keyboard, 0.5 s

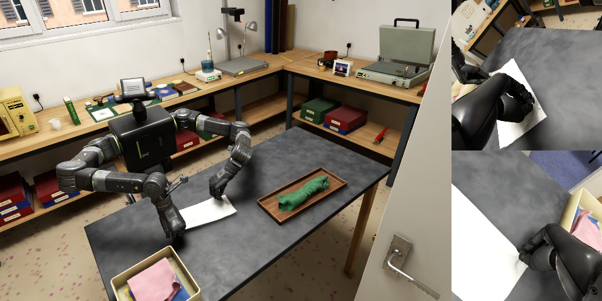R -240 792 696, -13 94 31, 56 33 -76, 0, tips 19 44 124, 23 54 127, 8 49 126, -12 47 121, -27 49 109. L -90 794 882, -2 100 -2, 96 3 28, 0, tips 16 -45 122, 24 -53 125, 4 -52 125, -13 -48 121, -28 -49 109. Base. Camera 823, -4 54 84, 100 8 0

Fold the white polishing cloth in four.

L> d2 f9 s3 e1
